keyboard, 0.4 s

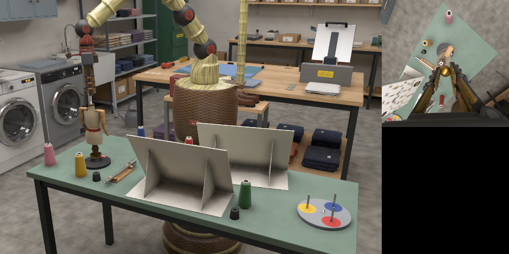R -465 432 1641, 3 100 -4, -27 4 96, 25. Base. Camera 805, 0 35 94, 100 -1 0

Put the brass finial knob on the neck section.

> d2 f10 s4 x10
